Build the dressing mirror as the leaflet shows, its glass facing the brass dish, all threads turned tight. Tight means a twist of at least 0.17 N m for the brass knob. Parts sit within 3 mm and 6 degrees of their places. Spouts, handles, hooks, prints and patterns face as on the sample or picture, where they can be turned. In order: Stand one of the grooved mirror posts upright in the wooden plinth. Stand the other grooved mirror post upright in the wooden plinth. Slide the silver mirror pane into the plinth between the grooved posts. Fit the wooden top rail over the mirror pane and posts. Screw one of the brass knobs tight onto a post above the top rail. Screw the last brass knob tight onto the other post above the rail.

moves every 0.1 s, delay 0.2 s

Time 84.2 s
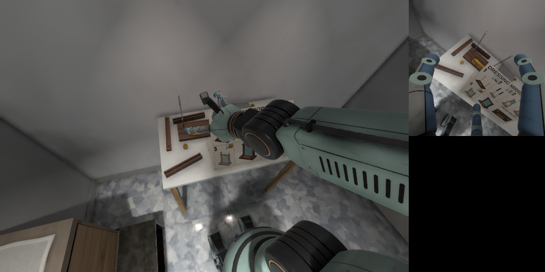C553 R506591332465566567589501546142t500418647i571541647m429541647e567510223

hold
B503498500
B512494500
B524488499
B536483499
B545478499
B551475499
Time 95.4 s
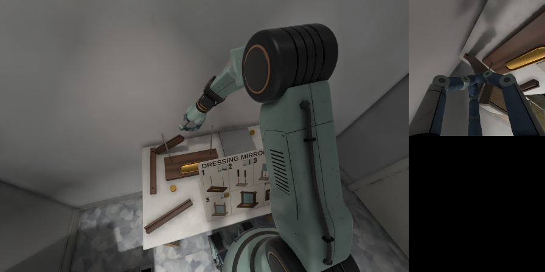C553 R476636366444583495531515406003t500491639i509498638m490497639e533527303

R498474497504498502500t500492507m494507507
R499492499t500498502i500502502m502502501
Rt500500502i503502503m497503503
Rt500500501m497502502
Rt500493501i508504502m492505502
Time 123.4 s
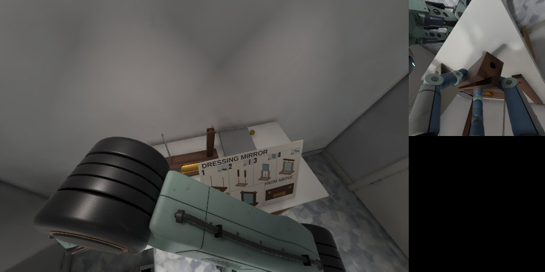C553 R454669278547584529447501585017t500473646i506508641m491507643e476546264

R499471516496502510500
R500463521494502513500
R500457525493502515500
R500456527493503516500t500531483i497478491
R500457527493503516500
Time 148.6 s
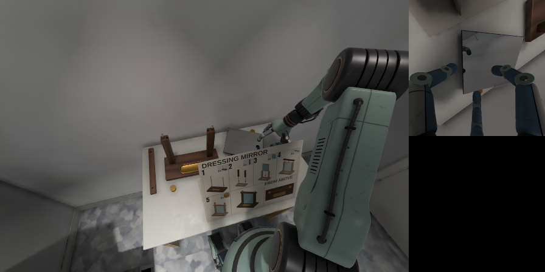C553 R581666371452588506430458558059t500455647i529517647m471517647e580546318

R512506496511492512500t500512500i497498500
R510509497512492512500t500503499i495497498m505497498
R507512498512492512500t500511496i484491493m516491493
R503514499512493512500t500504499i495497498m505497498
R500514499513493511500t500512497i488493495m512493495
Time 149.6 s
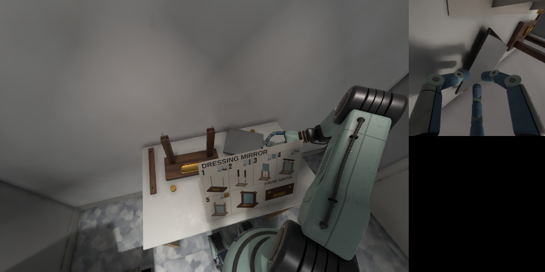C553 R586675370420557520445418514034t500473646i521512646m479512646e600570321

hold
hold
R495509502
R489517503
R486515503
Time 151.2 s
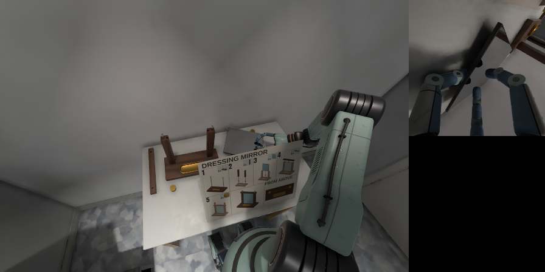C553 R576681373420556520445417513034t500475646i522513647m478513647e595573325

Rt500499500i495497500m505497500
Rt500499500i495497500m505497500
Ri495497500m505497500
Ri495497500m505497500
Ri495497500m505497500
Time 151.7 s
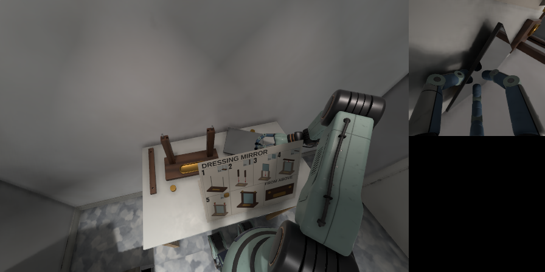C553 R576681373420556520445417513024t500475647i515509647m485509647e595573325

Ri495497500m505497500
Rt500504499i495497498m505497498
Rt500516494i483490488m517490488
Rt500527486i471483475m529483475
Rt500534479i466480465m533480465
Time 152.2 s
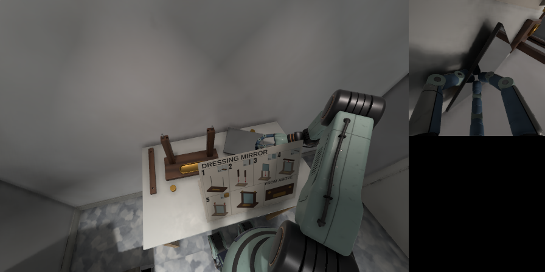C553 R576681373420556520445417513007t500479646i506504644m494504644e595573325

Ri468481467m532481467
hold
hold
R499492500
R498482500
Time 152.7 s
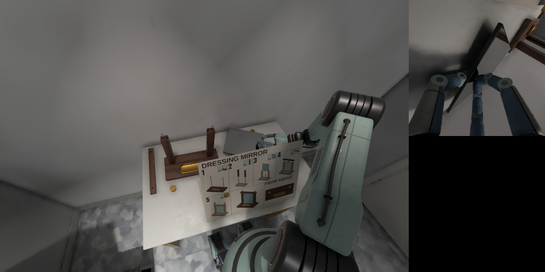C553 R576681373419555521447416513005t500481645i505504643m495504643e596574325

R496473501t500530480
R493467502
R489464503
R485464504t500528481
R482467505499499498500t500527482m529482469
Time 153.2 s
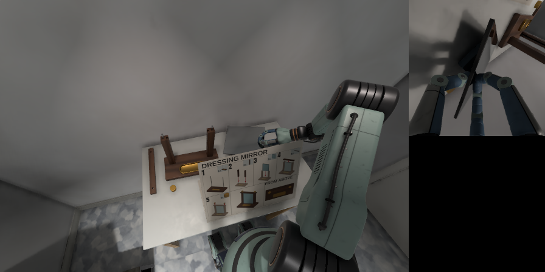C553 R573667373420556521446417513002t500484644i506501643m497503642e591561322

R479468506499499497500t500526483
R476472506498500493500t500525484
R475475506497500489500
R473476507496500486500
R472478507496500483500
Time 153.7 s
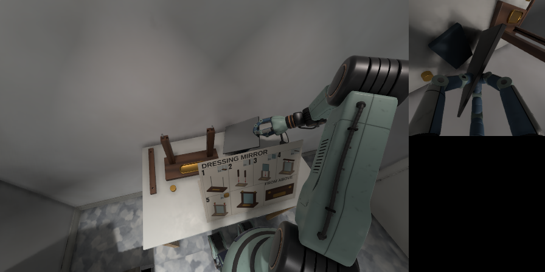C553 R561651376426564518437424515000t500486643i506501643m496502642e578544317

R471481507496500482500
R471483507496500482500
R475485506495500483500
R479484505495500483500m531482468
R484483504496500483500
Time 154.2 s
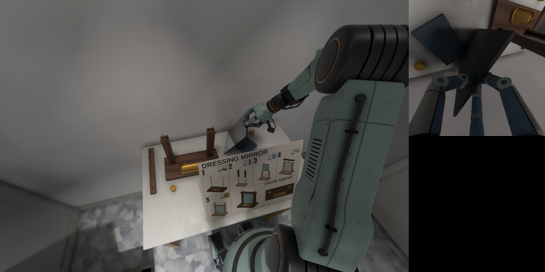C553 R547643379451586511416449521000t500486642i505502643m496502643e560531310

R488481504496500482500
R492479502496500483500
R494477501496500483500
R497480501497500487500
R499485501498500491500
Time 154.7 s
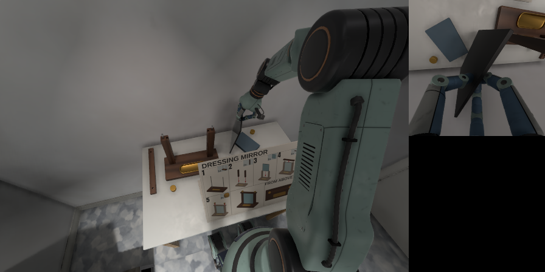C553 R542634380481598503405481523000t500486642i505502643m496502643e549526304

R500492500
hold
hold
hold
hold
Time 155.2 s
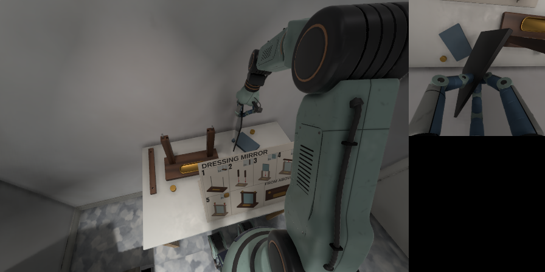C553 R542631380489599501403489523000t500486642i505502643m496502643e547525304

R498494499500498500500
R496490497501496499500
R493485496501493499500
R491482495501491500500
R488478494501488500500
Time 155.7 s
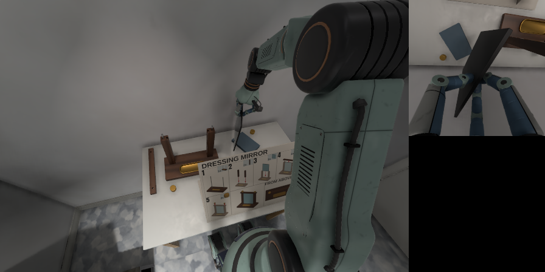C553 R540627379490599502402489518000t500486642i505502643m496502643e547524302

R486474493501486499500
R485471492501484499500
R483470491502482499500
R483470491502481499500
R483471491501482499500
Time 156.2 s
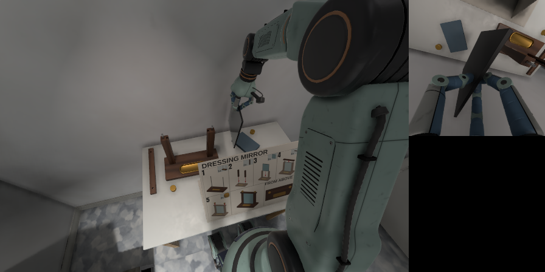C553 R531613375490600502401491486000t500486642i505502643m496502643e544519294

R484471492501482499500
R483471492502482499500
R483472491502482499500
R483472491502482499500
R484473491501481499500
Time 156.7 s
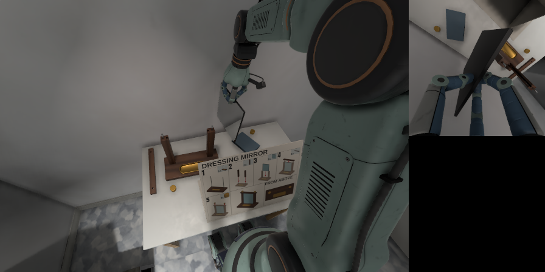C553 R523600371491600502410493457000t500486642i505502643m496502643e542515287

R484474491501482499500
R483475491502482499500
R483475491502482499500
R482474491501482499500
R482475490501482499500
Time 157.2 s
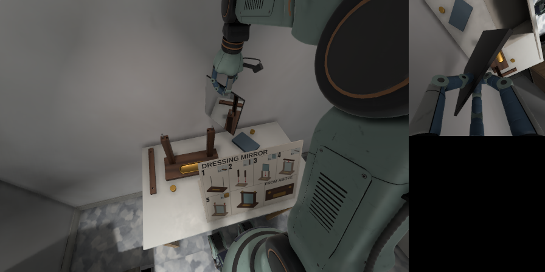C553 R514586366493600502430497429000t500486642i505502643m496502643e541513281

R482477490502482499500
R481477489502482499500
R481477489501482499500
R480479489501482499500
R479481488501482499500
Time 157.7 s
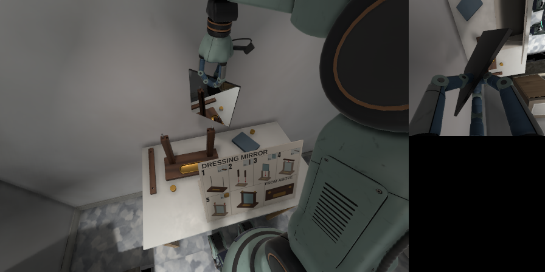C553 R503573360494600502461500408000t500486642i505502643m496502643e540512278

R478483487500482499500
R477486486499482499500
R477491486499482499500
R477497485497482498500
R479504486496484497500
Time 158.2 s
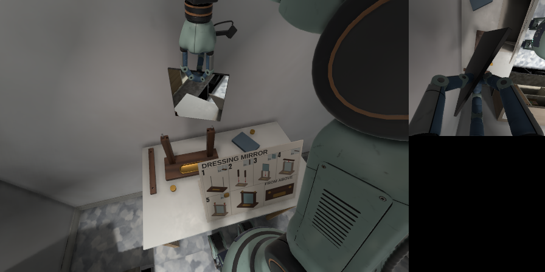C553 R492567353496600501491500400000t500486642i505502643m496502643e537512277

R482509488495486497500
R487511491495488497500
R492510494496491497500
R495508496497494498500
R497504497
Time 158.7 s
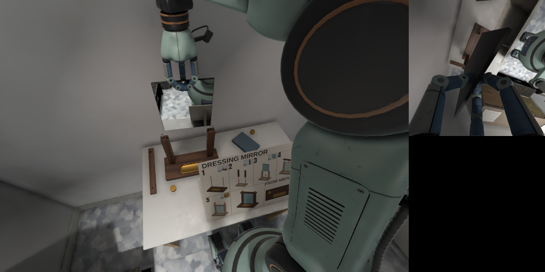C553 R484572347503600492516492402000t500486643i505502643m496502643e532514281

R499500499499499500500
hold
R501498500
hold
hold
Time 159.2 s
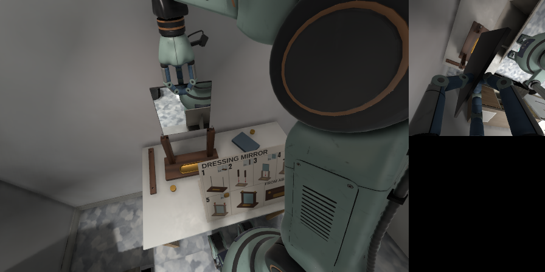C553 R483573347504599490518490402000t500486642i505502643m496502643e531515282

hold
hold
hold
R500499500
R499500500
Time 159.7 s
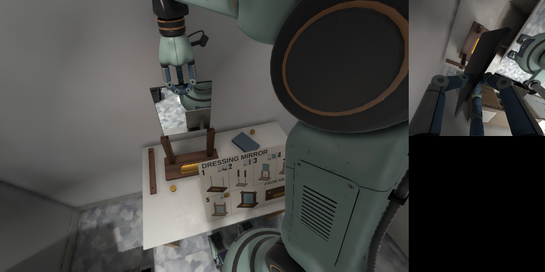C553 R484573347504599490518490402000t500486642i505502643m496502643e531515282

R499501500501500499500
R499502501
R498503501502500499500
R498504502502501499500
R497505502503501499500
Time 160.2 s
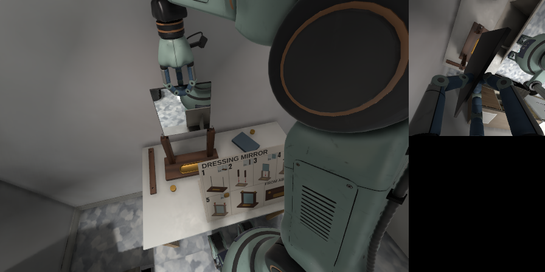C553 R483575347505600492518491402000t500486642i505502643m496502643e531515282

R497506502503500499500
R497506502502500498500
R498506502502500498500
R498505501
R499503500
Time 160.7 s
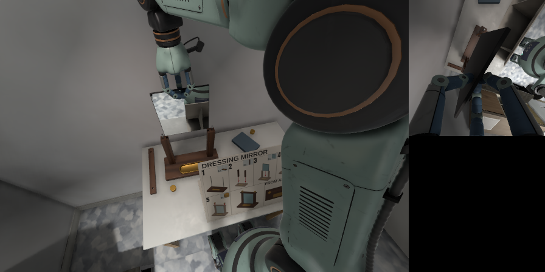C553 R481580348508600496517495402000t500486643i505502643m496502643e530515282

R500501500
hold
hold
hold
hold
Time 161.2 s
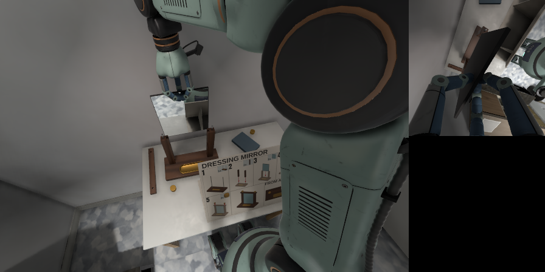C553 R481581349508600496517495402000t500486643i505502643m496502643e529516282

hold
hold
hold
hold
R501498499500500499500
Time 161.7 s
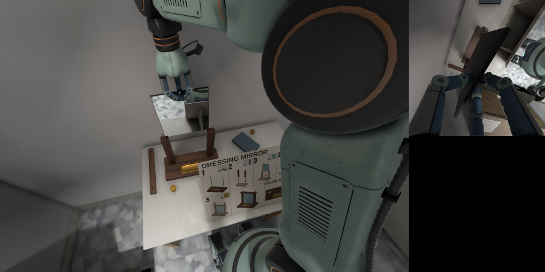C553 R481581349508600496517495402000t500486642i505502643m496502643e529516282

R502498499500500498500
R501498500
hold
hold
hold
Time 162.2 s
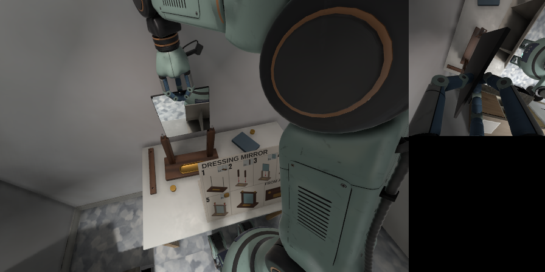C553 R482581349510599496517494402000t500486642i505502643m496502643e529516282

hold
hold
hold
hold
R501499500
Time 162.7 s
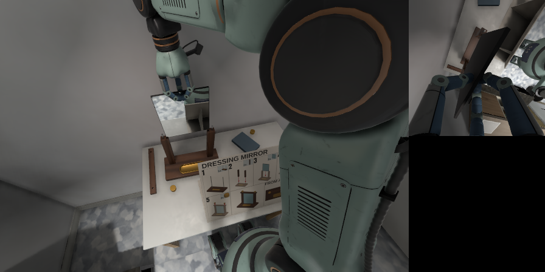C553 R482581349509599496517494402000t500486642i505502643m496502643e529516282

R501501500
R500503500
R499503499
R499501499500500499500
R499500499
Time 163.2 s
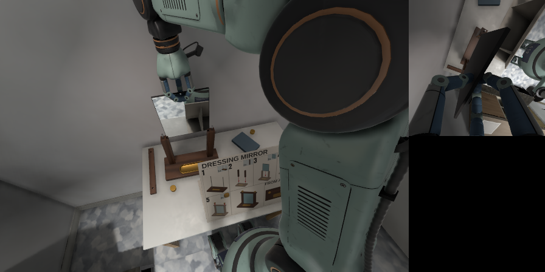C553 R482582349509599496517494402000t500486642i505502643m496502643e529516282

R498501499
R499502499
R500502500
R500501500
R500500500
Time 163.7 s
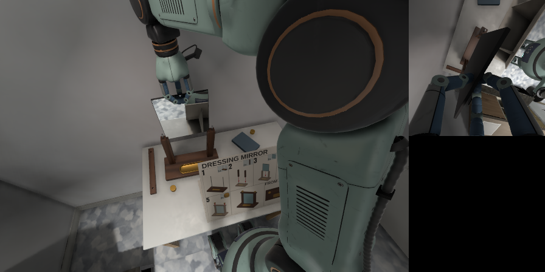C553 R481584348510599496517494402000t500486642i505502643m496502643e528516283

R500499500
R500499500
hold
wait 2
R501499500500500501500
R502501500
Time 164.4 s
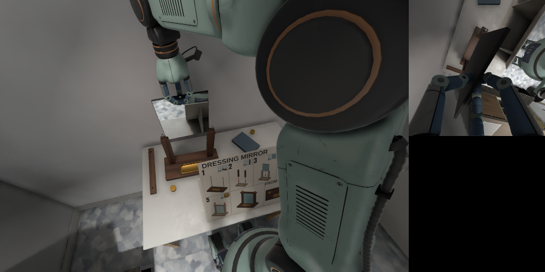C553 R481585348510599496517494402000t500486642i505502643m496502643e528516283

R504504500500500502500
R505507501500500502500
R504517501500500502500
R502528500
R501535500
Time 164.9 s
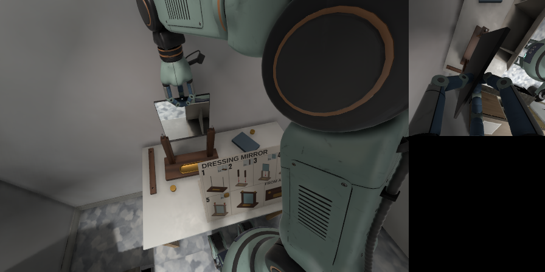C553 R483590349507600496517494402000t500486643i505502643m496502643e530516283

R500539500
R500540500
R500539500
R500539500500501500500
R500540500
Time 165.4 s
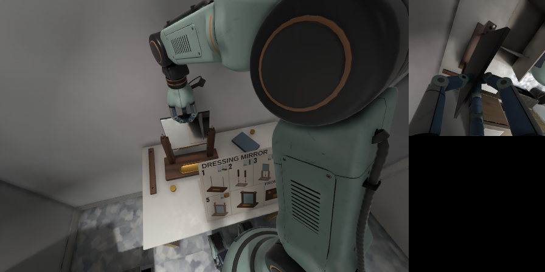C553 R483611349507600495517494402000t500486643i505502643m496502643e527518287

R500540500
R500538500
R500529500
R500519499
R500509499
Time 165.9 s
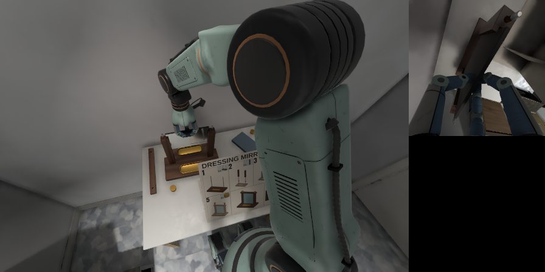C553 R483632349507600495516494401000t500486642i505502643m496502643e522524293

R500504500
R500501500
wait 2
R500501500t500519489i474486477m525486477
Rt500507497i490495494m509495494
Rt500499500i501500500m499500500
Rt500497500i502501500m498501500
R500501499t500496500i504502500m496502500
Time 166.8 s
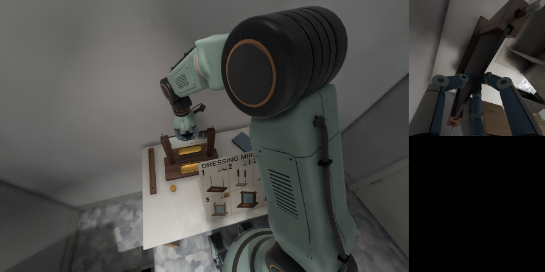C553 R483635349507600495516494401002t500485643i506502644m496503643e522524295

Rt500488502i513508501m486508501
R500500500t500486503i513508502m486508502
Rt500492502i511507502m488507502
Rt500501502i506504502m493504502
hold
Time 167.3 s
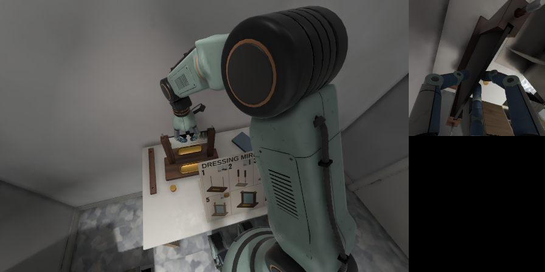C553 R483636349507600495516494401031t500471645i519510645m482510645e522524295

hold
Ri501501500
hold
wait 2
R500491500t500494500i504503500m495503500
R499480500t500487500i510506500m489506500
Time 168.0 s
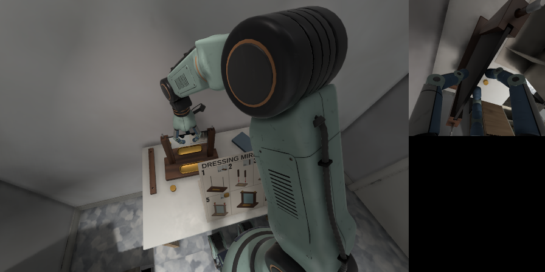C553 R483636349507600495516494401036t500474647i523513647m478513646e522524295

R495469500500504500500
R489463501500508500500
R478462501501513500500i503502500
R467466500501516500500
R459477495501518500500
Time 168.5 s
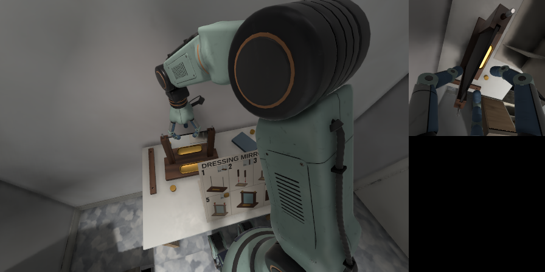C553 R478620349506600495505495400060t500461647i533519647m467519646e523521290

R455489491501519501500
R455500487501518501500
R456506485501518501500
R458510484501519501500
R460513483501519501500
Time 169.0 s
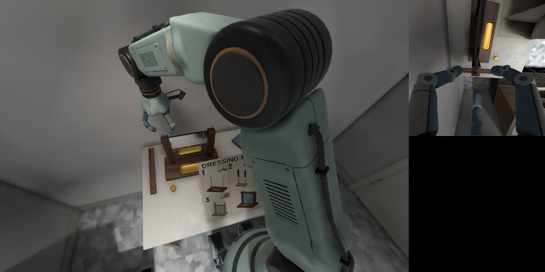C553 R455614344505600496471497404061t500461647i533519647m467519646e513526291

R462517483501518501500
R464522484501518501500
R468528486501519501500
R474532488501518501500
R482537490501518501500
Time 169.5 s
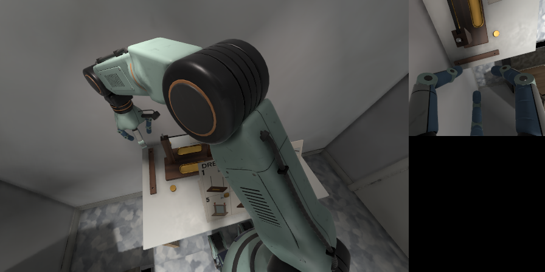C553 R435625335504600496440499420061t500461647i533519647m467519646e500534291

R489542492501518501500
R496545496501518501500
R502546498501518501500
R505547500501518501500
R505548500501518501500
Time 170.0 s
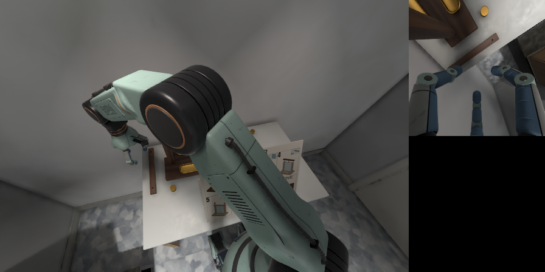C553 R429645332502600497419500442061t500461647i533519647m467519646e493543294

R504546499501517501500
R503543499501516501500
R503535500501512500500
R501524500501508500500
R500512500
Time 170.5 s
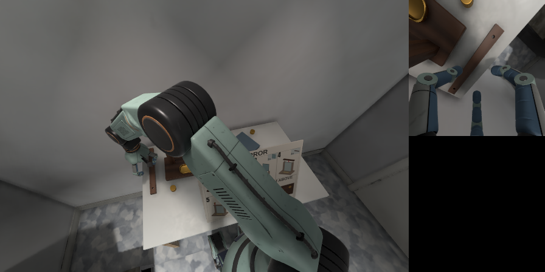C553 R432670332501600499404500470061t500461647i533519647m467519646e488553298

R500504500500501501500
hold
R501499500500500500500
hold
R500500500
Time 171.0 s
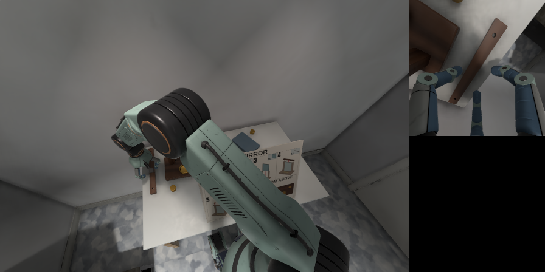C553 R432674332500600499403500475061t500461647i533519647m467519646e487554298

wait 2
R499509500
R499518500
R500524500
R500524500
R500519500
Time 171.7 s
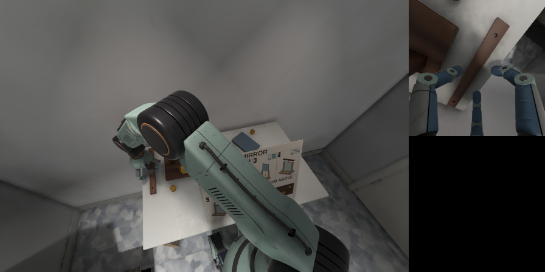C553 R432680332501600499403500475061t500461647i533519647m467519646e485558300

R500513500
hold
hold
R500501500t500513500i490494500m510494500
hold
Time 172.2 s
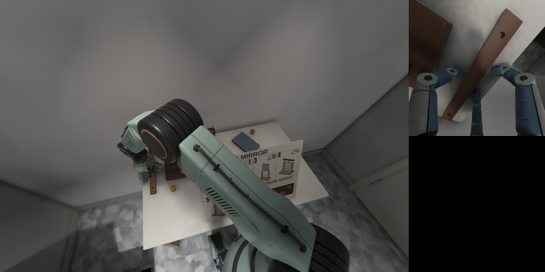C553 R432687332501600499403500475061t500461647i533519646m467519646e484562301

Rt500513500i490494500m510494500
Rt500513499i489494500m510494500
Rt500502499i490494500m502499500
Rt500507497i494495497m506495497
Rt500514493i488491492m513490492
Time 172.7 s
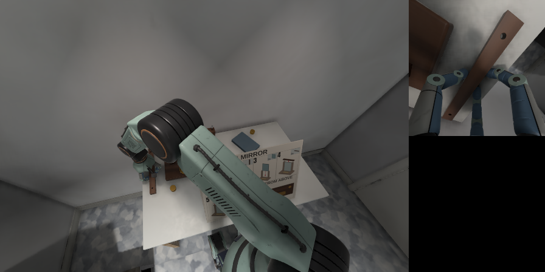C553 R432686332501600499403501475036t500474648i522514647m478514647e484562301

Rt500521491i484489489m518487489
Rt500520491i487489491m514488491
Rt500520492i487488492m513488492
Ri490489494m510489494
Ri492489495
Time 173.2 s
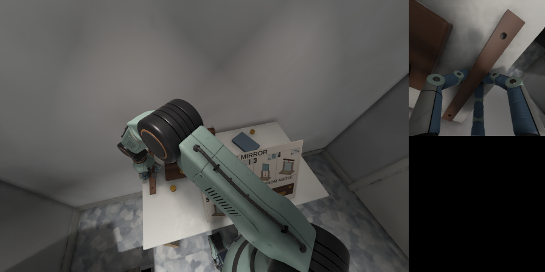C553 R432687332501600499403501475023t500474647i511512642m489512642e484562301

hold
R500497500
R499491500
R499481500
R500470500
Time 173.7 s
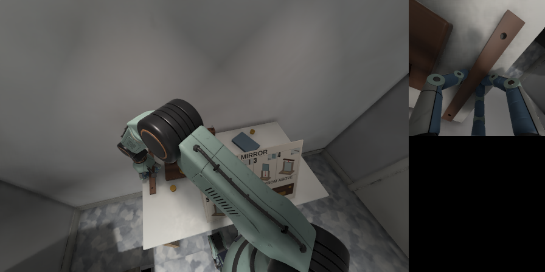C553 R432686332501600499403501475021t500474647i508512642m492512642e484561300

R500468500
R500476500
R500486500
R500494500
hold
